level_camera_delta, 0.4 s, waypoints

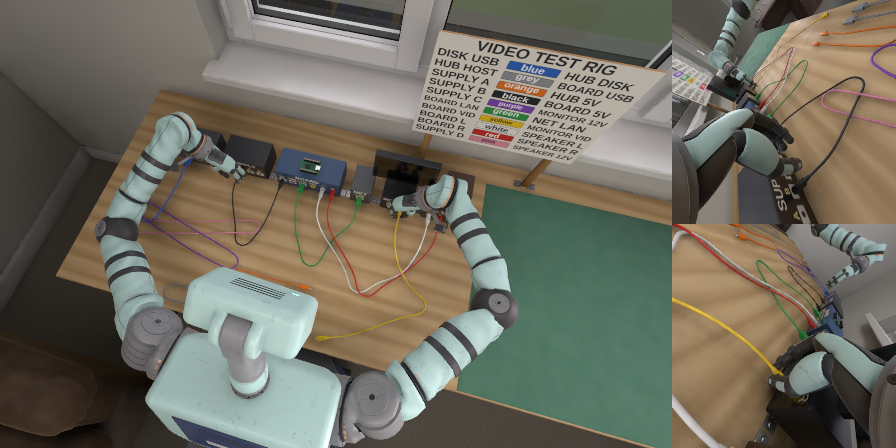R 170 1000 437, 2 100 8, -98 0 20, 4, tips 16 32 104, 20 47 106, 4 49 105. L -303 942 529, 2 100 5, -96 0 29, 20, tips 13 -23 105, 20 -56 105, 5 -56 106. Base. Camera 1792, -1 93 38, 100 1 0

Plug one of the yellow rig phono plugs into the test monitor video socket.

R500500500500500500508t497493501i500507500m501506500 L500500500500500500501t500500500i501499500m500500500
